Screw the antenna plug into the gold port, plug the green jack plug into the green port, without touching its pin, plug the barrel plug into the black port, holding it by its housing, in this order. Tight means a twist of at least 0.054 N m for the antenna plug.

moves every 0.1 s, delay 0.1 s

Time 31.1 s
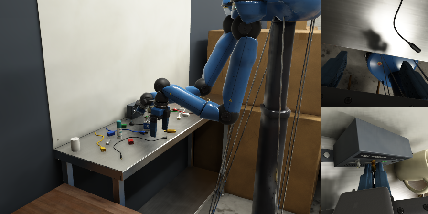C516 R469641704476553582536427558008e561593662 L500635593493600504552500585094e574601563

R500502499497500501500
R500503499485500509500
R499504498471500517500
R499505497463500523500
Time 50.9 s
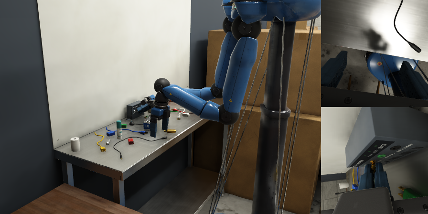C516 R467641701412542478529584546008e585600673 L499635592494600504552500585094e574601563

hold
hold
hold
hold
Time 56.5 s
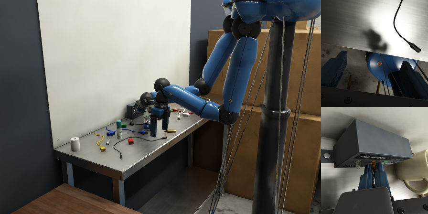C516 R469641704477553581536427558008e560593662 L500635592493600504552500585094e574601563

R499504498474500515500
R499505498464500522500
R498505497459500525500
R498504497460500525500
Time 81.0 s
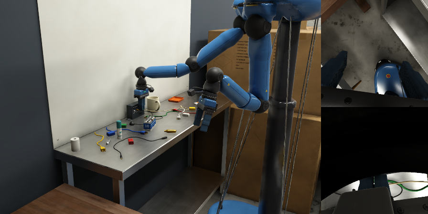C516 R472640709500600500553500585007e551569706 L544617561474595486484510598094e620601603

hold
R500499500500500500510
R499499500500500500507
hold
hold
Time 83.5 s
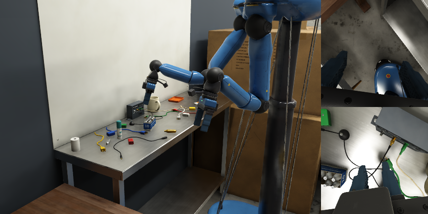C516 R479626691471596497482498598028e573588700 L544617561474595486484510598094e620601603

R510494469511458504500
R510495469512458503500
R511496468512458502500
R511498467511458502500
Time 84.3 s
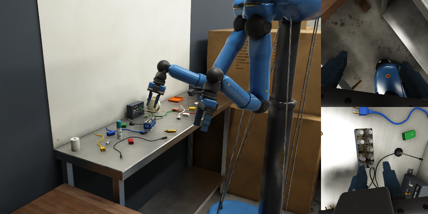C516 R489622661469594489405469506031e580590691 L544617561474595486484510598094e620601603

R505499485503487503500
R502499494501495502500
hold
hold
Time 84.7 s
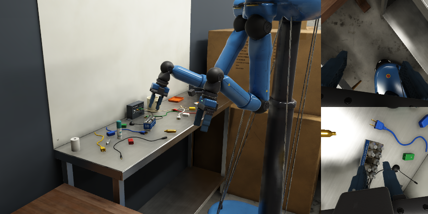C516 R491622654467593488408465482031e582591689 L544617561474595486484510598094e620601603

hold
R500500500
hold
R500500499
hold
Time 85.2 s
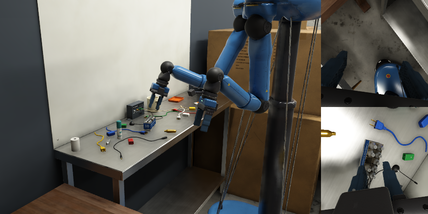C516 R491622654467593488408465482031e582591689 L544617561474595486484510598094e620601603

hold
hold
B502504500
B506513500
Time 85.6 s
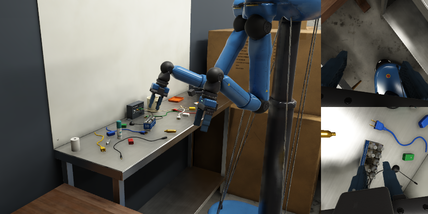C516 R491622654467593487408465482031e582591689 L544617561474595486484510598094e620601603

R499500499 B511524500
B515533500
B519541500
B523548500
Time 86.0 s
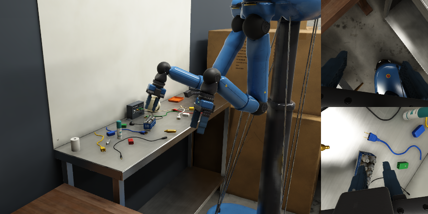C516 R485621643466593487408465482031e576591680 L538616551473595485484511598094e615601594

B525554500
B526557499
B527558499
B527558500
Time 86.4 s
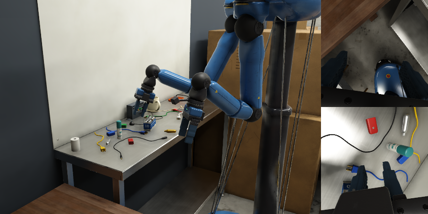C516 R470622620467593488408465482031e563591658 L523617527474595486484510598094e601601572

B526556500
B524553500
B522547500
B519540500
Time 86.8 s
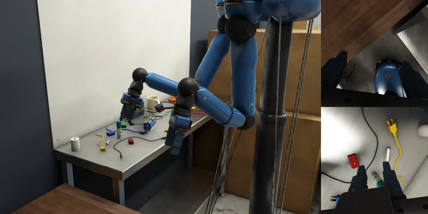C516 R456622596467594488408465482031e549591634 L509617503474595486484510598094e587601548

B515532500
B510523500
B506513500
hold
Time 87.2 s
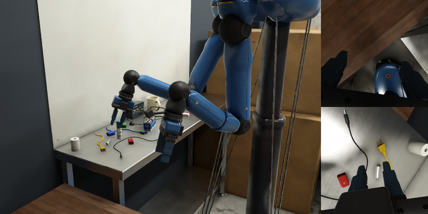C516 R449622584467594488408465482031e540591620 L501617491474596486484510598094e578601534

hold
hold
hold
hold
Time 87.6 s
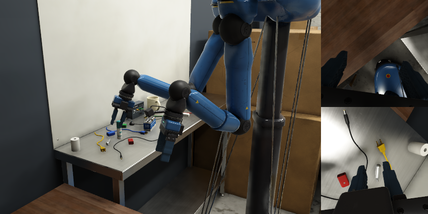C516 R449622585467593487408465482031e540591619 L502617492474595486484510598094e578601533

hold
R501504495501500498500
R504508492502500496500
R507515486502500493500
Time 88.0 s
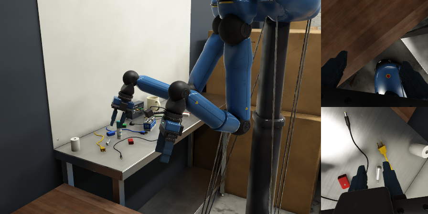C516 R449623583469594489407467482031e539591619 L502617491474595486484510598094e578601533

R510522480503500490500
R511526475505500488500
R511527473505500487500
R511526474505500488500
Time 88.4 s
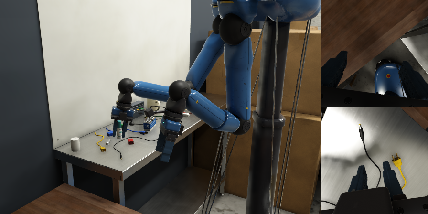C516 R454633574484599494403483480031e535587613 L502617492474595486484510598094e578601533

R510524477504500489500
R508517483503500492500
R505509490501500495500
R503504496
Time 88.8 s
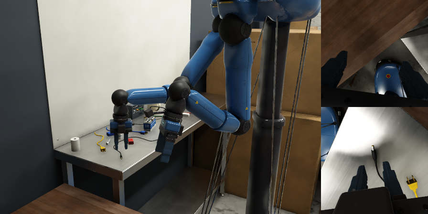C516 R457643564499600500402499480031e528580605 L502617491474595486484510598094e578601533

hold
hold
hold
R499503499500500500495
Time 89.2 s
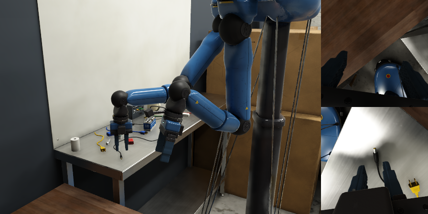C516 R458643564500600500402500480031e527579604 L502617491474595486484510598094e578601533

R499508498500501500488
R498512496500502500500
R498515496500502500500
R498513498500502500500
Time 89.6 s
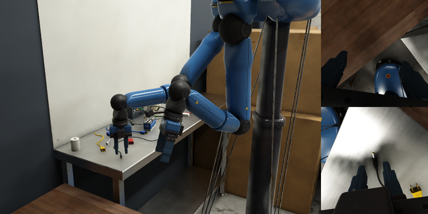C516 R457648563500600500402500482029e526577603 L502617491474595486484510598094e578601533

R500510500
R500506500
R500504500
R500502500
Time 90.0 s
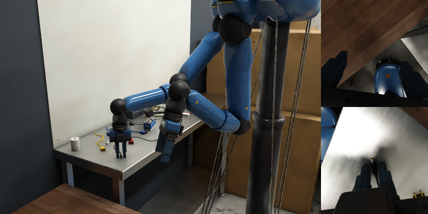C516 R457652562500600500401500483019e524575602 L502617491474595486484510598094e578601533

hold
R500500500500500500481
hold
hold
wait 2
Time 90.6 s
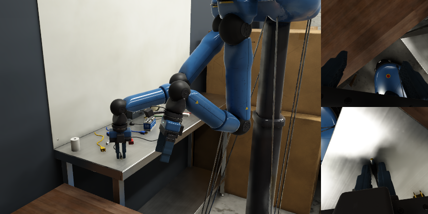C516 R457652562500600500401500483010e524575602 L502617491474595486484510598094e578601533

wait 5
R501500500
hold
hold
R501492502
R501482504500501501500
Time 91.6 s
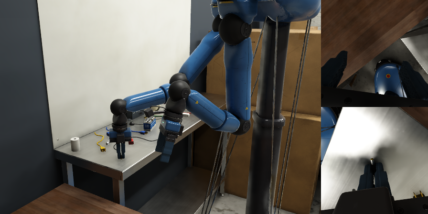C516 R457652563500600500401500483008e524575602 L502617491474595486484510598094e578601533

R499471509499504504500
R500463515497509506500
R502458524496513508500
R504457533496516508500
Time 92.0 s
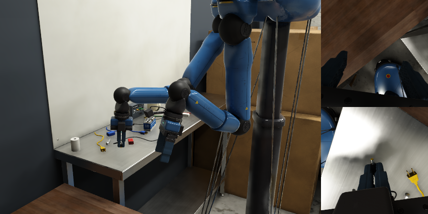C516 R457638568493600497401492493008e530582607 L502617491474595486484510598094e578601533

R506460540495519508500
R509463543495521508500
R514467544495522506500
R519470545494523505500
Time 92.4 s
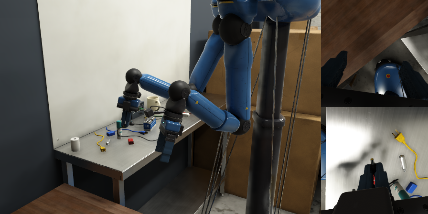C516 R461620585479597493405481523008e540591617 L502617491474595486484510598094e578601533

R523474545493524505500
R526478546493524505500
R529482546493525505500
R531485546492526505500
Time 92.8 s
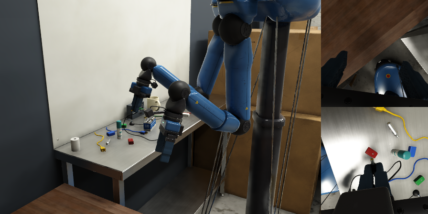C516 R471609605468594492421478557008e552597626 L502617491474595486484510598094e578601533

R532490547493526505500
R531494549494526504500
R530497550495526502500
R529501552496527500500
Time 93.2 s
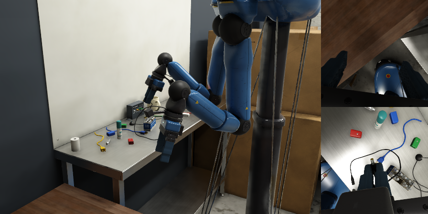C516 R485605627459591496451482585008e569601633 L502617491474595486484510598094e578601533

R527504554497527499500
R524506555499527498500
R520509556499526497500
R516511558498525496500
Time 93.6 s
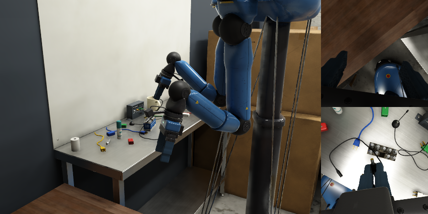C516 R497607650462592508489486598008e581602634 L502617491474595486484510598094e578601533

R509511559498525496500
R500511559498524497500
R490511557497522499500
R482511555497520502500
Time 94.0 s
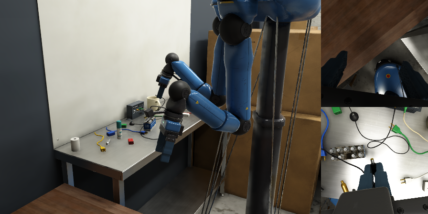C516 R499612676470594516524491597008e577602636 L502617491474595486484510598094e578601533

R476509552497518504500
R473508549498516505500
R477506538499512505500
R484503525499508504500
